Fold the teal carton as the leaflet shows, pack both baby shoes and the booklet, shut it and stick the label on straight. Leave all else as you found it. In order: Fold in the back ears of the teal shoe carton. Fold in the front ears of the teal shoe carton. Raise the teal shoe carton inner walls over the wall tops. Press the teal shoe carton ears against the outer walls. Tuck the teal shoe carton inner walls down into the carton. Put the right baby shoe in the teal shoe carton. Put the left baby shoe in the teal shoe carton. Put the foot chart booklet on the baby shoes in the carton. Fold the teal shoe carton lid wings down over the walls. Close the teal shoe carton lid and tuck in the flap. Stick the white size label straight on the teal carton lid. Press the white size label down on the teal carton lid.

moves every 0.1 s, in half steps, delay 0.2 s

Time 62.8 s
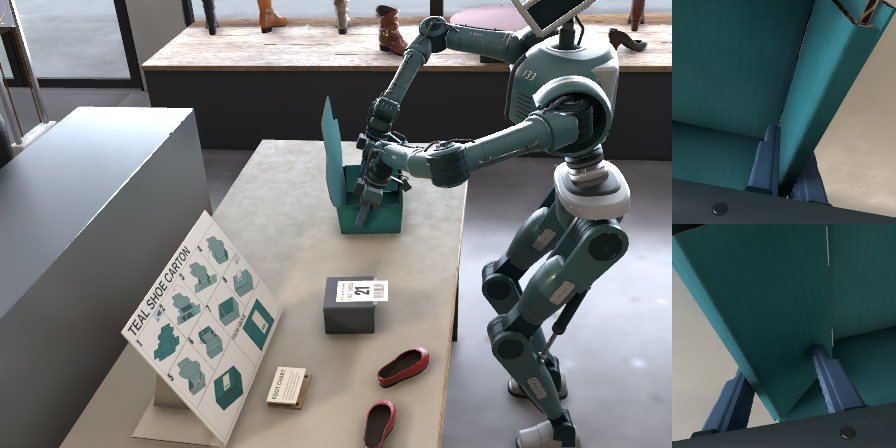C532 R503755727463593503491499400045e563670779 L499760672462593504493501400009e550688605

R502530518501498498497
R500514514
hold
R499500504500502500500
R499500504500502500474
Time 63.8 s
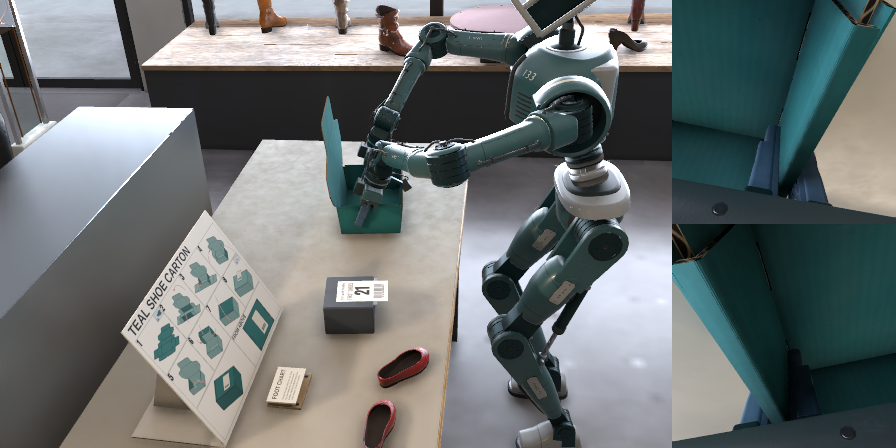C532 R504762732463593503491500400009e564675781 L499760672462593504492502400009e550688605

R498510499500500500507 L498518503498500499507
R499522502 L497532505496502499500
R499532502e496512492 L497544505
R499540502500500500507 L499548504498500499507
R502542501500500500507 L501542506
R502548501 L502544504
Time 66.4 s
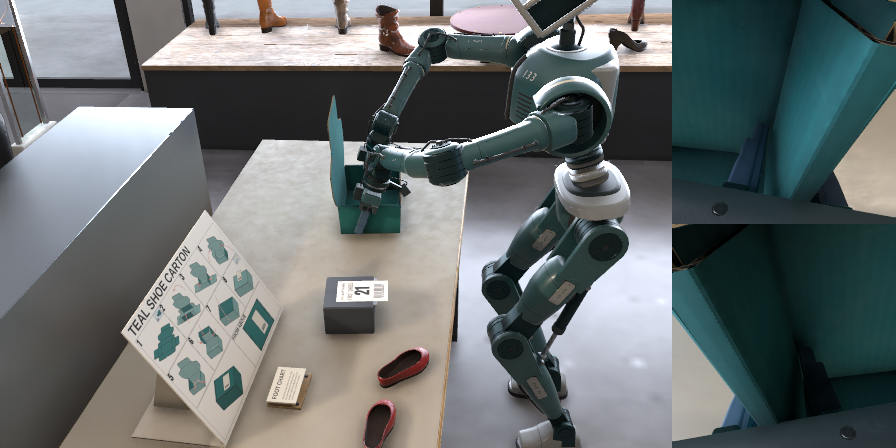C532 R504765733466594509492506401028e563678779 L499765672465593498491494401029e548689609

L499490502
R498500499
hold
hold
R499500497500500500500
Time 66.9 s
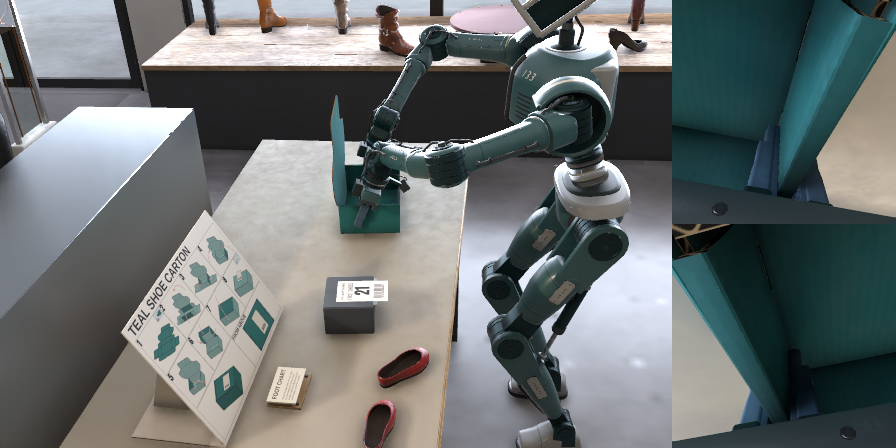C532 R503762732463593503491500400009e564677782 L498761673463593503492500400009e549688606

hold
hold
R501500498500500500531 L501502503499500502531
hold
hold
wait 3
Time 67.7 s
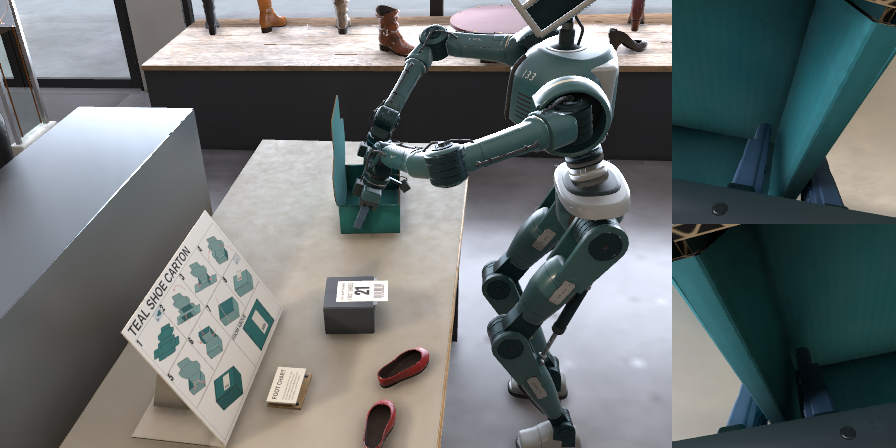C532 R503762732463593503492500400028e564677782 L498762673463593503492500400029e549688606

R499490502 L500478500
R499466502 L499440502
R499450502 L497414501e500454490
R500446500 L498408499e501448488
R500446500e509464508 L509420477499496497538
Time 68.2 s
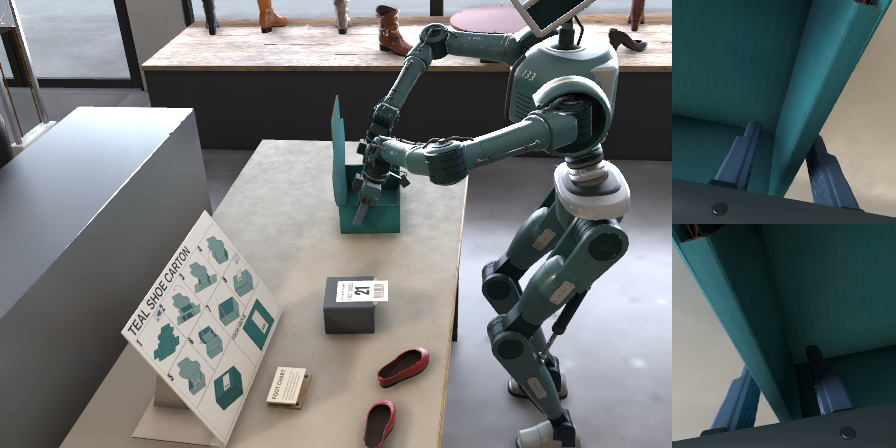C532 R503760732463593503491500400040e565675783 L498758673463593503492500400040e549686606

R499446502 L522440443501490496500
R501446503500498500495 L532462413499486497500
R508448506501492498500 L539486396499484497500
R514454515501484498500 L539498389501482496500
R524462526502476497500 L537502385501480496500
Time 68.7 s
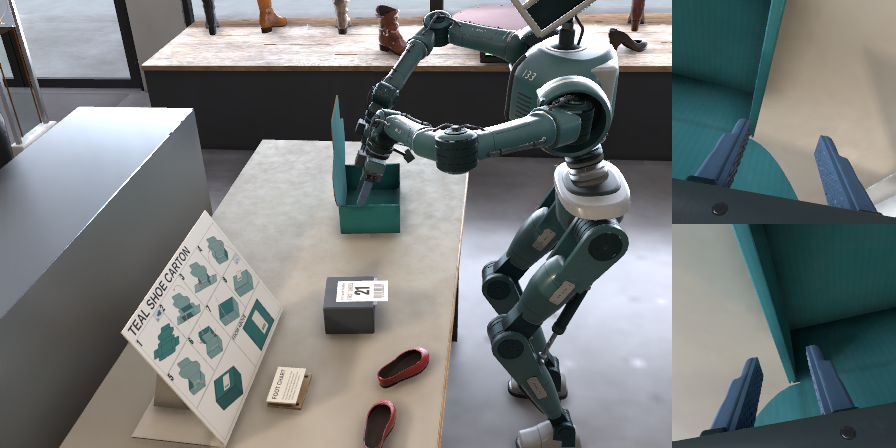C532 R503745733463593503492500400040e567667786 L501737665464593501497500400058e554675594

R531472529501472496500e519492522 L534506383499478497500e571500425
R535480531501468496500e538490543 L531508383498478499500e572500430
R535486534501466496500e540496544 L527510383498478499500e574506437
R534486535501468496500e541498543 L524510383500478500500e578508446
R534486533501468496500 L524512383500476500500e578508454
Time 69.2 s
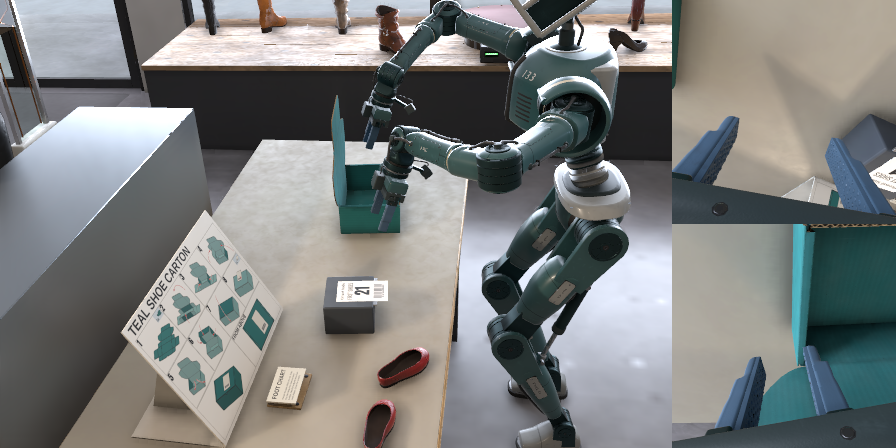C532 R510733739465594496515501401035e576662796 L512737630466594494517500401078e572676572

R535486531501468496500 L524512383498476499500e577508461
R535486534502468497500 L524512383498478499500e576506467
R535486534503468495500 L524510383500476500500
R534484533502468494500 L526510384500476500500
R535486534501466496500 L526512384498478499500
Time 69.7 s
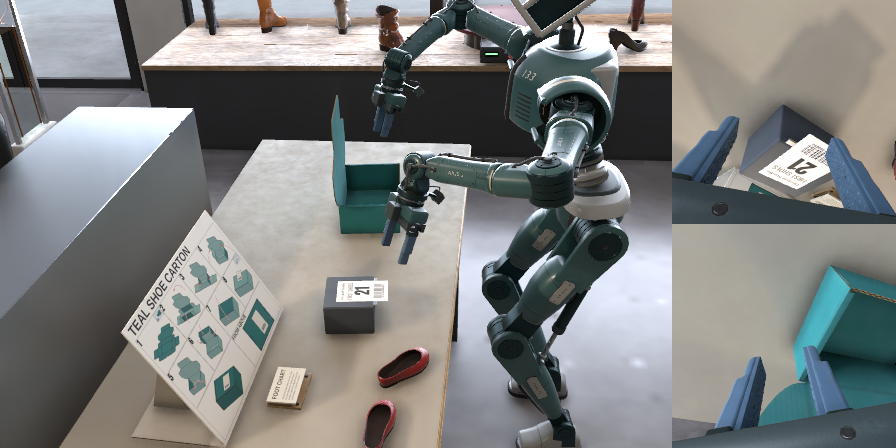C532 R520729748471595487545502411035e588662807 L518740597468594487538500408078e594678559

R535486534501466496500 L524510383498478499500
R535486534502468497500 L524510383500476500500
R535484534502468497500 L524510383500476500500
R535484534502468494500 L526510384498478499500
R526490525501474496500 L519508411498482499500
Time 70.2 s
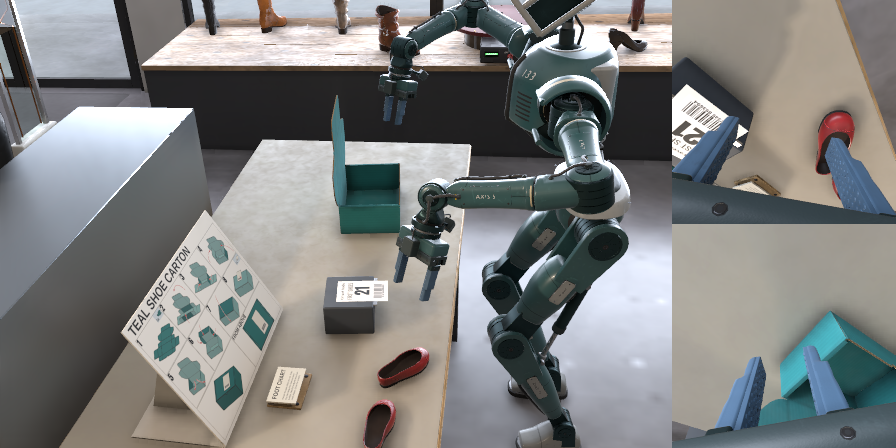C532 R530725757480596481571501429035e599664814 L525742565472594481558500418078e611679555

R512496511 L508504460
L500500493
hold
hold
L482522480
